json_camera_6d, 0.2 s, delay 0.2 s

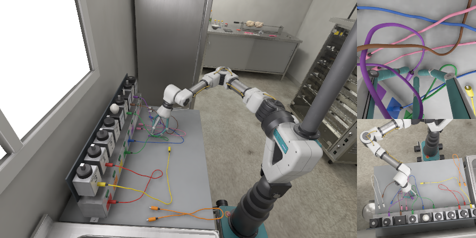R -147 98 1100, -40 83 39, 52 55 -65, 20, tips 0 -27 200, 9 6 200, -10 5 200. Base. Camera 781, 9 -78 -61
{"arm": {"position": [-0.147, 0.098, 1.100], "rotation": [0.755, 0.061, 0.653, 0.519, 0.553, -0.652], "gripper": 0.020, "thumb": [0.000, -0.027, 0.200], "index": [0.009, 0.006, 0.200], "middle": [-0.010, 0.005, 0.200]}, "base": [0.000, 0.000, 0.000]}

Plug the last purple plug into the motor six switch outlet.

{"arm": {"position": [-0.148, 0.102, 1.103], "rotation": [0.754, 0.064, 0.654, 0.518, 0.554, -0.652], "gripper": 0.017, "thumb": [0.000, -0.024, 0.200], "index": [0.008, 0.004, 0.199], "middle": [-0.007, 0.004, 0.200]}, "base": [0.000, 0.000, 0.000]}
